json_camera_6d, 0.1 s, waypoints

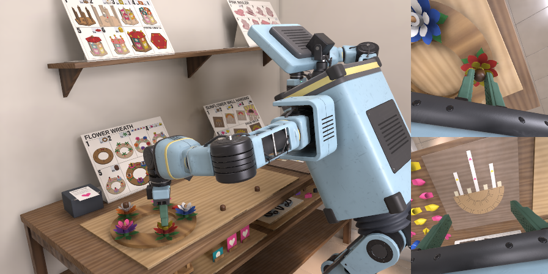R 449 -167 1749, 6 96 26, -69 23 -69, 110. L -127 256 1102, 6 97 25, 7 25 -97, 20. Base. Camera 600, -6 -96 -26
{"right": {"position": [0.449, -0.167, 1.749], "rotation": [0.720, 0.135, -0.681, -0.691, 0.227, -0.686], "gripper": 0.110}, "left": {"position": [-0.127, 0.256, 1.102], "rotation": [0.996, -0.076, 0.052, 0.069, 0.250, -0.966], "gripper": 0.020}, "base": [0.000, 0.000, 0.000]}

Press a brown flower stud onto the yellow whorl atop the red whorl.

{"right": {"position": [0.448, -0.167, 1.748], "rotation": [0.720, 0.134, -0.681, -0.691, 0.228, -0.686], "gripper": 0.110}, "left": {"position": [-0.127, 0.253, 1.102], "rotation": [0.996, -0.079, 0.050, 0.069, 0.250, -0.966], "gripper": 0.009}, "base": [0.000, -0.001, -0.001]}
